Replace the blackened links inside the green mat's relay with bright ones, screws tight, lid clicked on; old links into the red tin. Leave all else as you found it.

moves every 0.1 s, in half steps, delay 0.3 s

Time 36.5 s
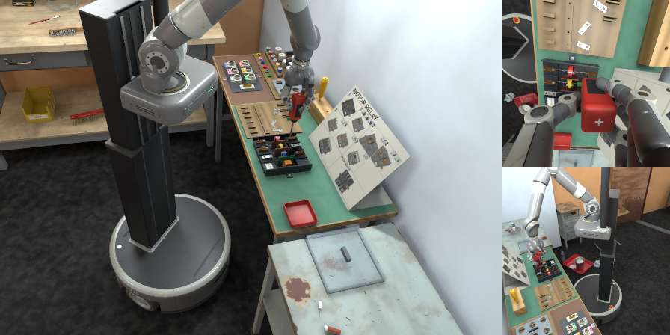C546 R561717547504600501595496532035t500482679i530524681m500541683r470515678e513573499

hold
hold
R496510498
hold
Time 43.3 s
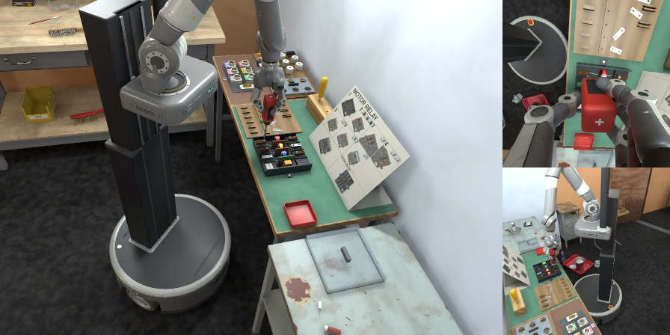C546 R532716540505600501595495532035t500482679i530524681m500541683r470515678e497561501

hold
R501508498
hold
hold
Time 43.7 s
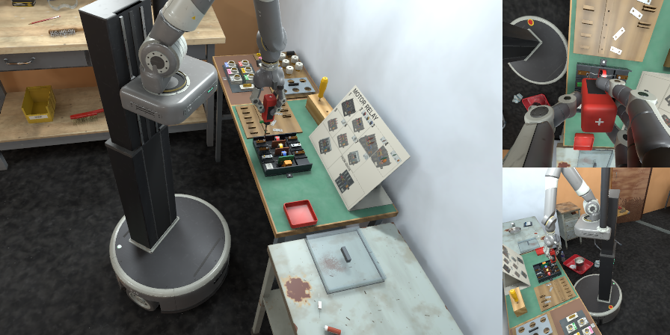C546 R532716540505600501595495532035t500482679i530524681m500541683r470515678e497561501

hold
hold
hold
hold
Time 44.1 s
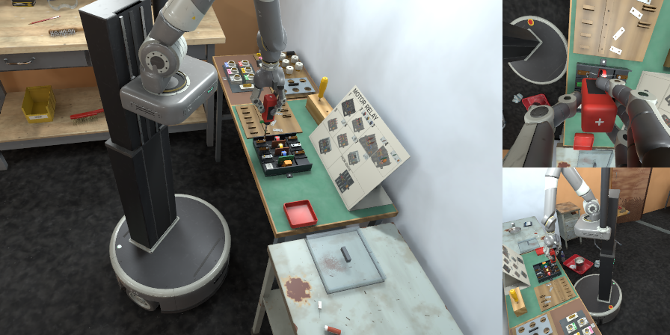C546 R532716540505600501595495532035t500482679i530524681m500541683r470515678e497561501

hold
hold
R498486495
R502470488
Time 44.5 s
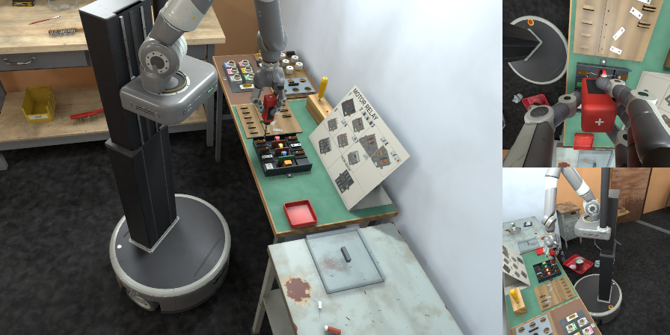C546 R532716540505600501595495532035t500482679i530524681m500541683r470515678e497561501

R508472463501500498500
R512488441
R512502450
R508508471
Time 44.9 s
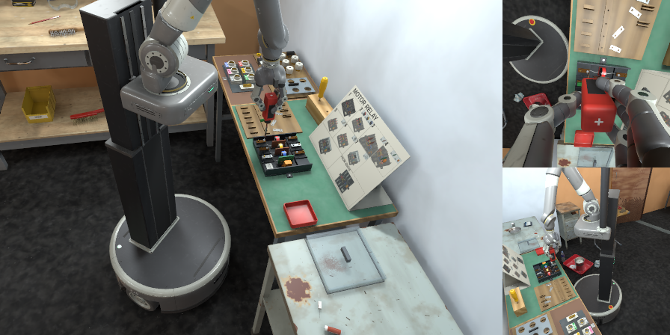C546 R533711534505600501595495532035t500482679i530524681m500541683r470515678e493559498

R503506490500500500500
hold
hold
hold
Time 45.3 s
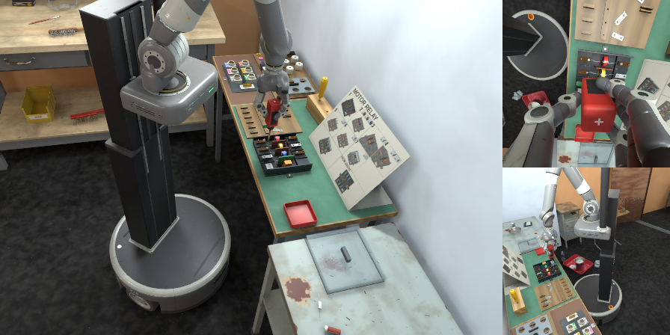C546 R535713529505600502595495532035t500482679i530524681m500541683r470515678e493559494

R500504500
R500512500
R503518499497500501500
R503518499
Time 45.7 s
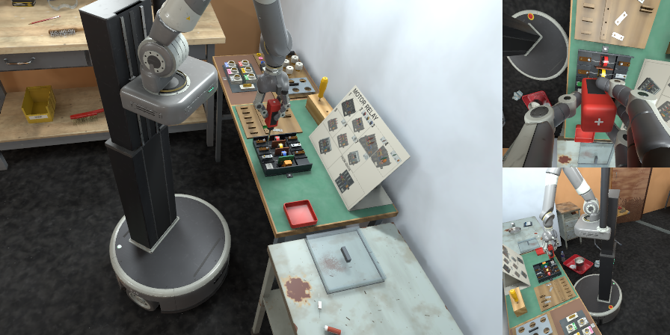C546 R535714529505600501595495532035t500482679i530524681m500541683r470515678e493559494

R500514500
R498510499
Rr500499500
R498508499r500498500
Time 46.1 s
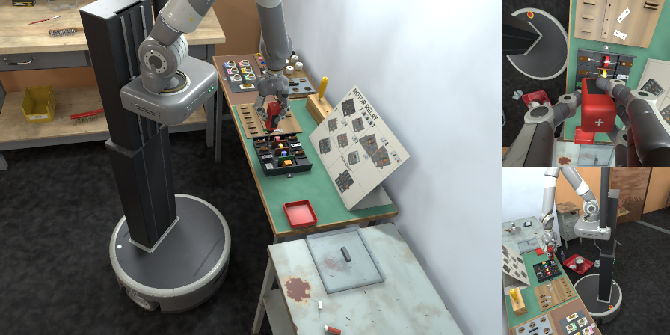C546 R535717529504600500595496532035t500482679i530524681m500541683r470515678e497561495

R498506499r500497500
hold
R498508499r500496500
Rr500496499
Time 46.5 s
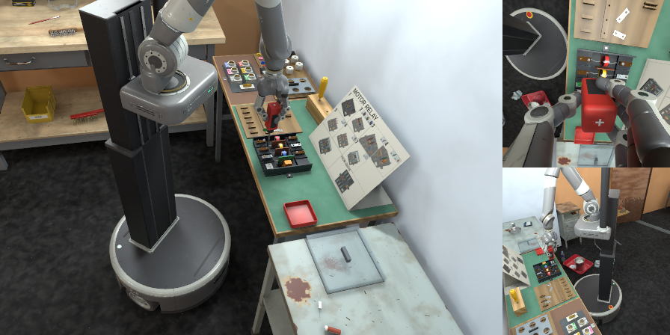C546 R535717529505600500595495532035t500482679i530524681m500541683r470515678e497561496

hold
R498506499r500503500
Rr500505500
Rr500508500
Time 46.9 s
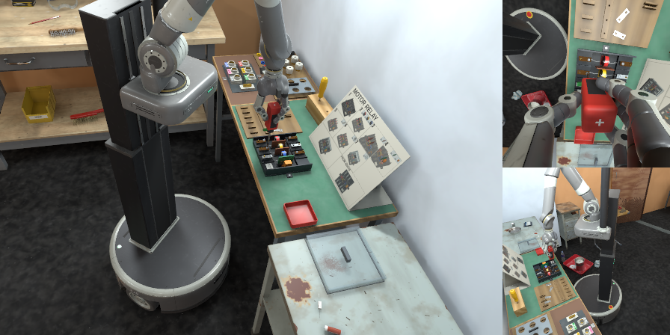C546 R535716529505600500595495532035t500482679i530524681m500541683r470512678e497561496

R498508499r500508500
hold
Rr500502501
R498508499
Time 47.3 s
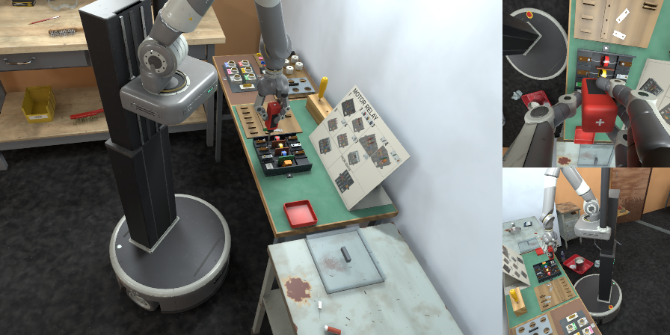C546 R535716529505600501595495532035t500483679i530524681m500541683r470519678e496561496

hold
R498506499
hold
R498508499
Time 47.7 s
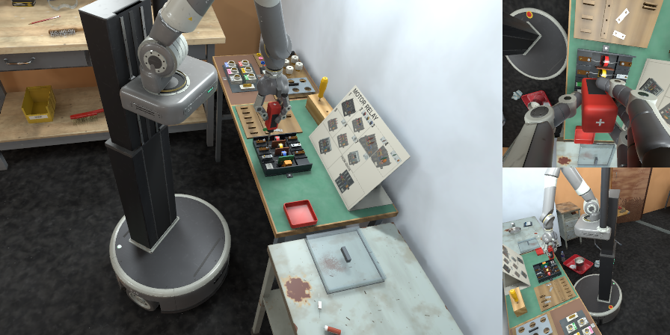C546 R535716529505600500595495532035t500483678i530524681m500541683r470520679e496561496

hold
hold
hold
hold
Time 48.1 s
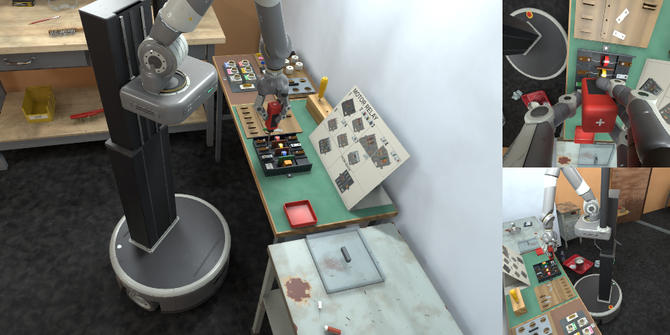C546 R535716529505600500595495532035t500483678i530524681m500541683r470520679e496561496

R498508499
hold
hold
hold
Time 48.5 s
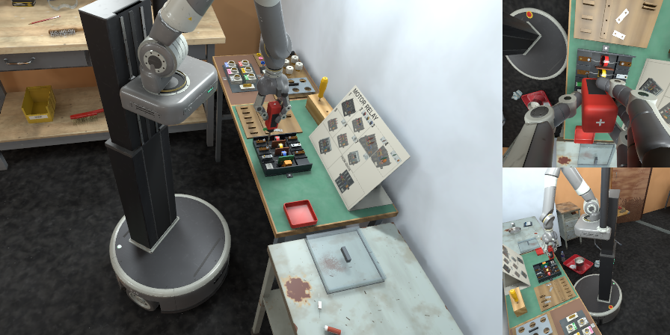C546 R535716529505600500595495532035t500483678i530525681m500541683r470520679e496561496

hold
R498508499
hold
hold
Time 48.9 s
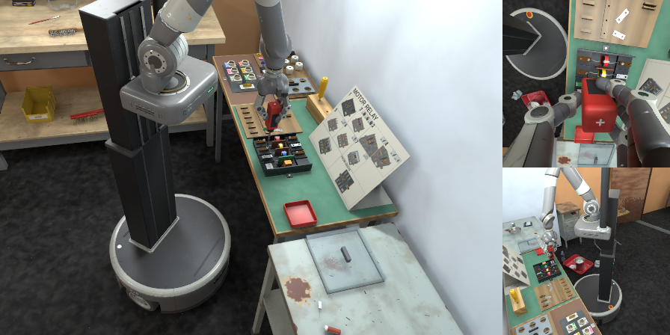C546 R535716529505600500595495532035t500483678i530525681m500541683r470520679e496561496

hold
hold
hold
hold
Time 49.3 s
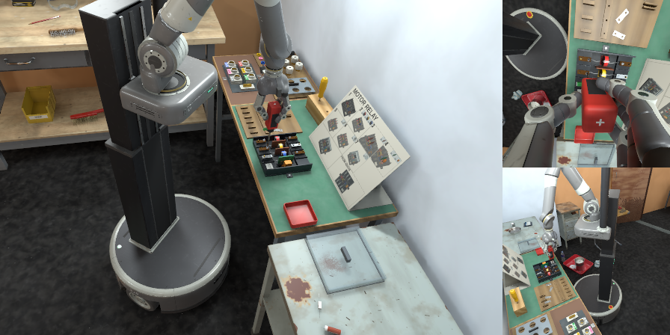C546 R535716529505600500595495532035t500483678i530524681m500541683r470520679e496561496

hold
hold
hold
R498482499
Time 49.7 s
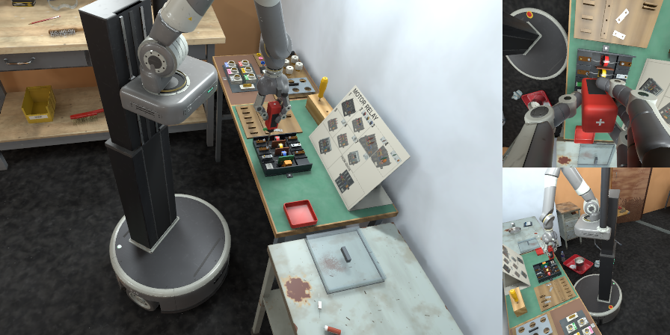C546 R535716529505600500595495532035t500483678i530524681m500541683r470520679e496561496

R504460497
R535458493
R567470492501500498500
R596486489
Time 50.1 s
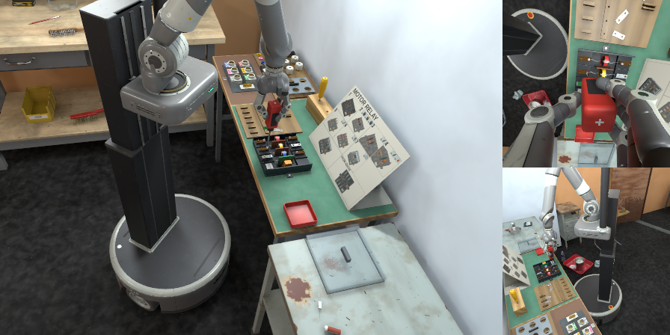C546 R536711528505600500595496532035t500483679i530524681m500541683r470520679e492559494

R603496488
R594504488501500498500
R577512490
R546520494
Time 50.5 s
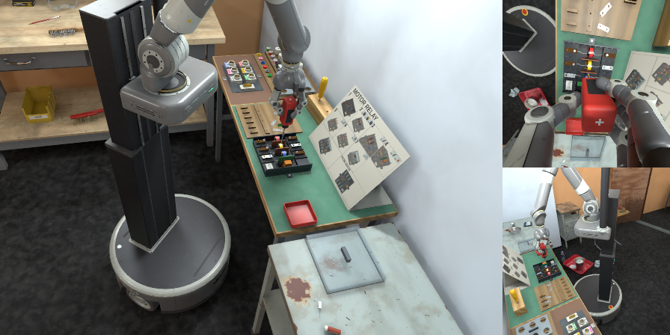C546 R554708526505600501595495532035t500483679i530524681m500541683r470520679e499563489

R517522498
R503512499
R498502499
hold
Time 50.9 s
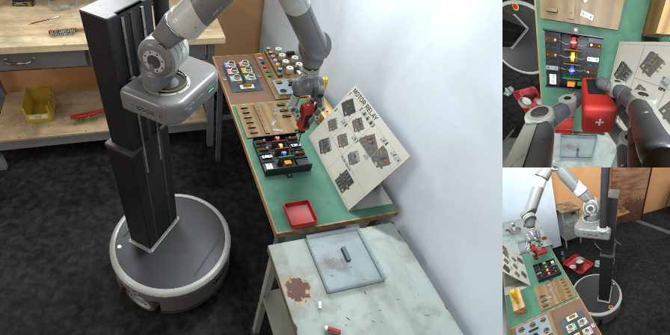C546 R566712525505600501595495532035t500483679i530524681m500541683r470520679e507570488

hold
R499498502501500498500
hold
R500502500
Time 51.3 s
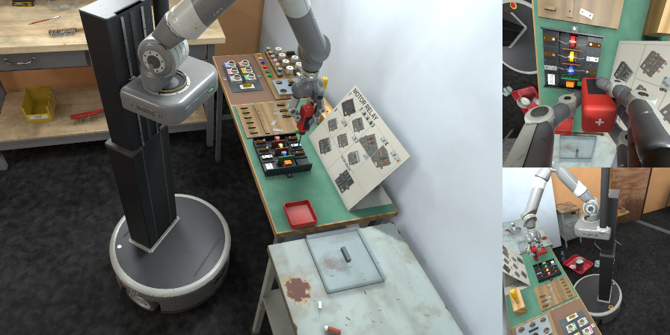C546 R566713525506600501595494532035t500483679i530524681m500541683r470520679e507570488

R500512500498500499500
R500518500
R500518500
R500514500500500500500
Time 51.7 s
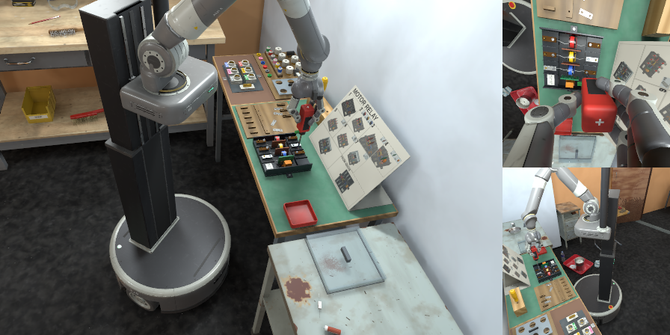C546 R566714525506600501595494532035t500483679i530524681m500541683r470520679e508570489

R500510500
hold
hold
hold
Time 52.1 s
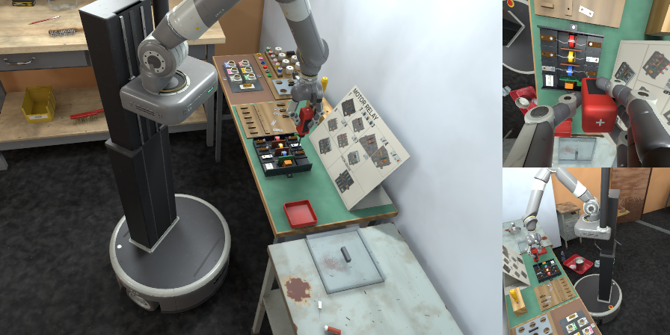C546 R566717525507600500595494532035t500483678i530525681m500541683r470520679e510571489

R498506499
hold
R500508500
hold
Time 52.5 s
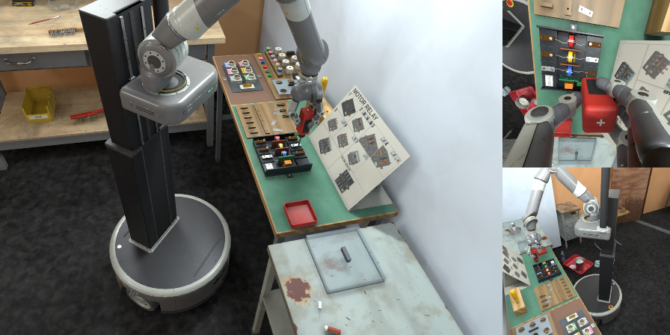C546 R566717525506600501595494532035t500483678i530525681m500542683r470520679e510572489

R498510499
hold
hold
hold
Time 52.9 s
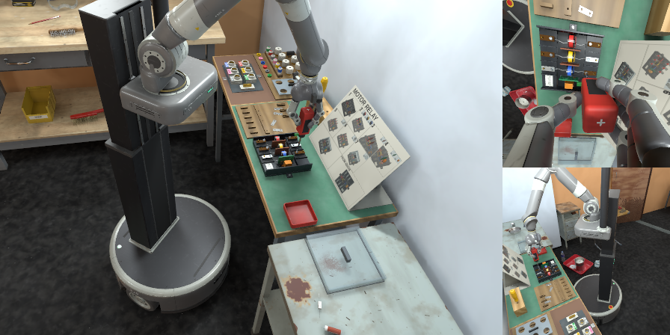C546 R566717525507600501595494532035t500483678i530525681m500542683r470520679e510572489

R498510499
hold
R498510499
hold
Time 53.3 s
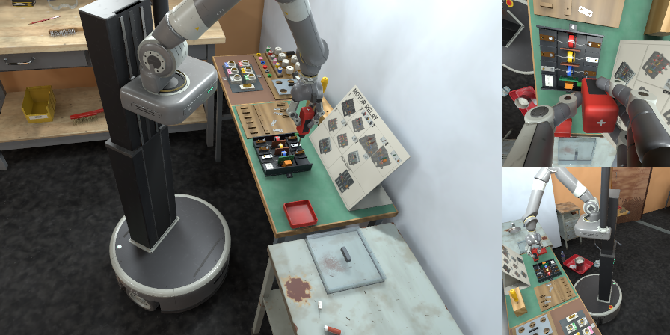C546 R566717525507600501595493532035t500483678i530525681m500542683r470520679e510571489

R499510497
hold
R498510499
hold
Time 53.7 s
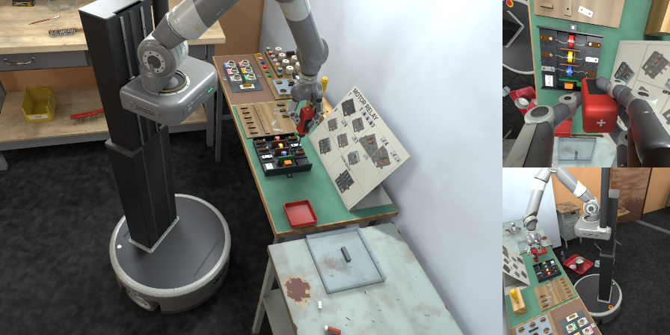C546 R566717525507600501595493532035t500483678i530525681m500542683r470520679e509571489

R498510499
hold
R500510500
hold
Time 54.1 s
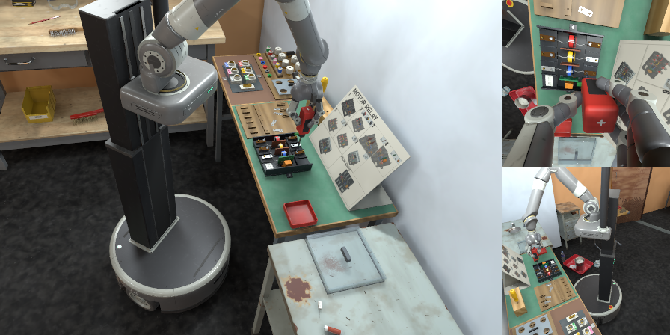C546 R566716525507600501595493532035t500483678i530525681m500542683r470520679e509571489

R498510499
hold
R498508499
hold
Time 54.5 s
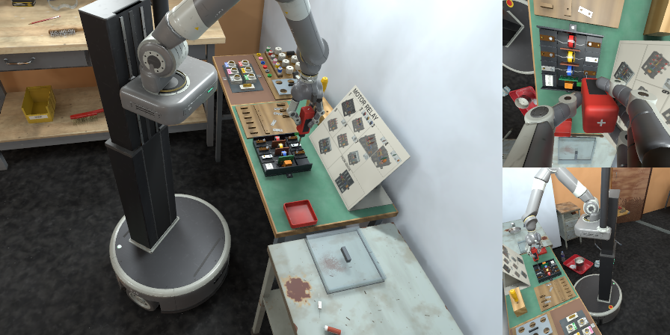C546 R566716525507600501595493532035t500483678i530525681m500542683r470520679e509571489

hold
R499510497
hold
hold
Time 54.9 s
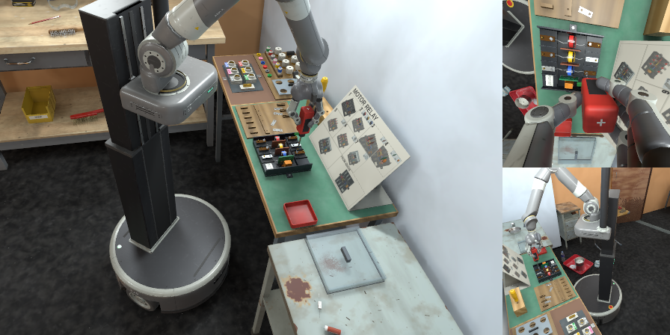C546 R566716525507600501595493532035t500483678i530525681m500542683r470520679e509571489

hold
hold
hold
hold
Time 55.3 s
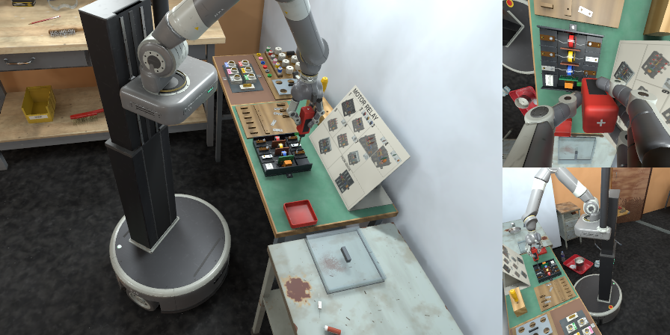C546 R566716525507600501595493532035t500483678i530525681m500542683r470520679e509571489

hold
hold
R498482499
R501454503
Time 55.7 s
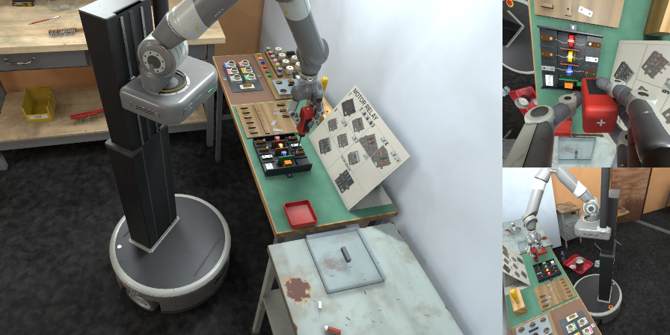C546 R566716525507600501595493532035t500483678i530525681m500542683r470520679e509571489

R509434522
R516436547
R532464577
R546488603
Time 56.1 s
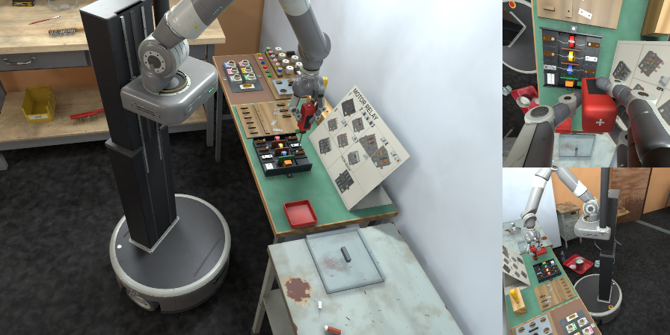C546 R567708527506600501595494532035t500483679i530524681m500542683r470520679e505567489

R551500610501498498500
R555498607
R560496601
R567498598
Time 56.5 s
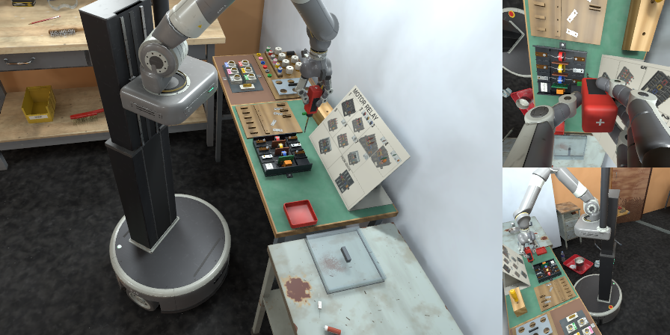C546 R576703547506600500594494532035t500483679i530524681m500542683r470520679e511572499

R572500596e548562554
R573498594502498496500
R569498585
R561498574
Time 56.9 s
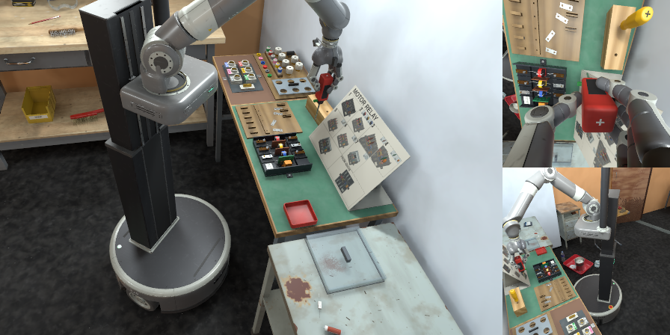C546 R591703569506600500594494533035t500483679i530524681m500541683r470520679e523585512

R541506551
R523514525
R508510506
hold
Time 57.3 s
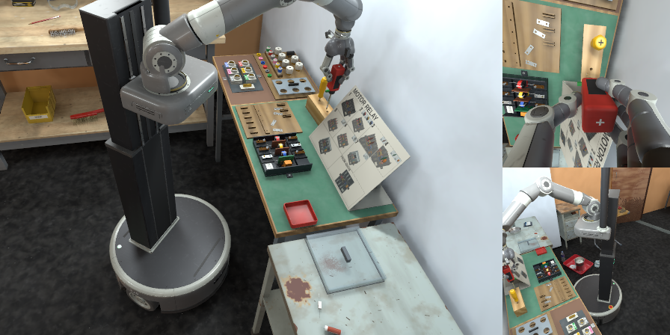C546 R604704586506600501594494533035t500483679i530524681m500542683r470520679e529599525

R501496498
hold
R500500500
R500508500
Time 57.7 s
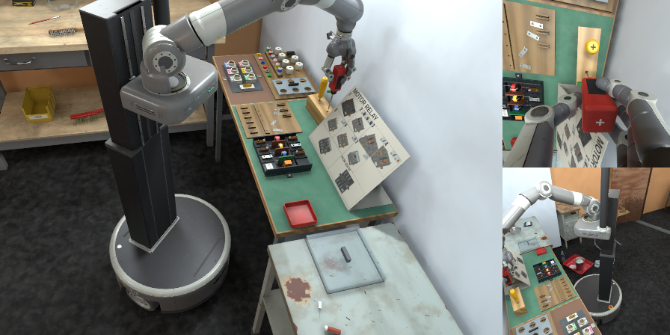C546 R605706587507600501594493533035t500483679i530524681m500542683r470520679e530601526

R500516500497500501500
R500520500
R500522500
R498534499
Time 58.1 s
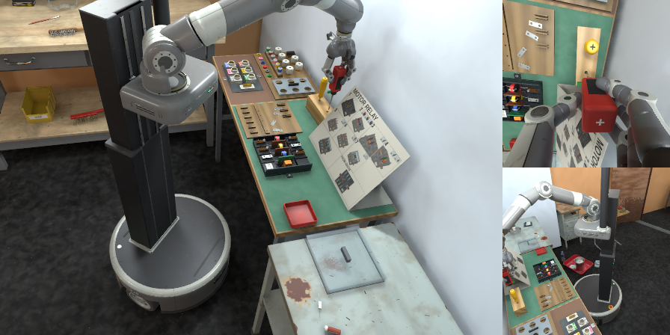C546 R605708587507600500594493533035t500483679i530524681m500542683r470520679e531603527

R498548499
R500550500
R500546500
R500530500
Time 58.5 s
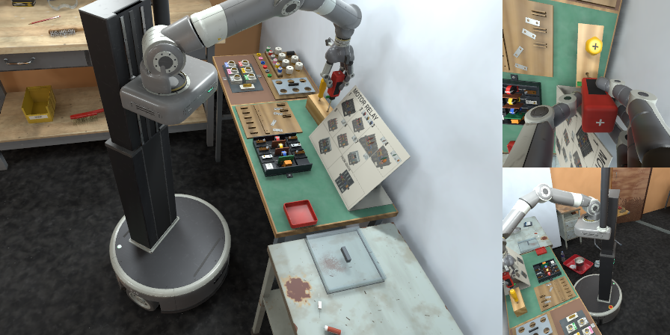C546 R605716587507600500594494533035t500483679i530524681m500542683r470520679e532607528

R498518499
R501506498
hold
hold
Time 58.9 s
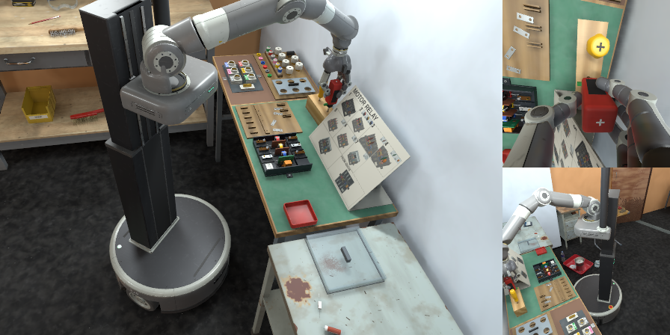C546 R605724587507600500594494533035t500483679i530524681m500541683r470520679e534611529

hold
hold
R500496500501500498500
R498496499
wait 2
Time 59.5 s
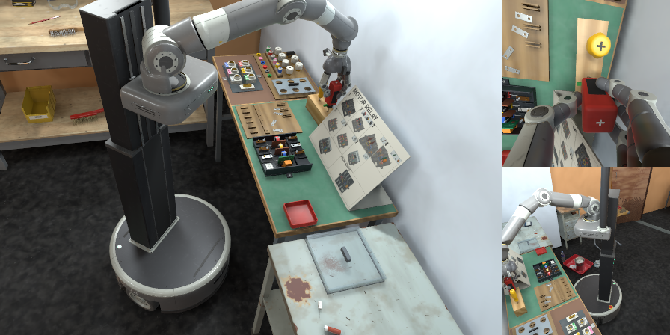C546 R606725587507600500594494533035t500483679i530524681m500541683r470520679e534611529

hold
Ri500518501r500516501
Ri500520501r500517501
Ri500522502r500517501
Rt500518493i500524501m500467493r500518500
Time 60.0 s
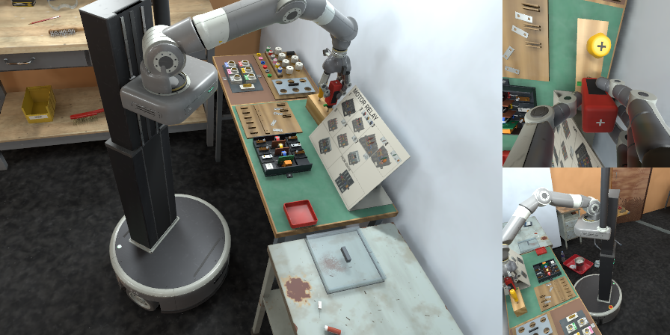C546 R605724587507600500594493533035t500483678i530526681m500542683r470522679e534611529

Ri500524499r500518499
Ri500513498r500515498
Ri500501499r500508499
hold
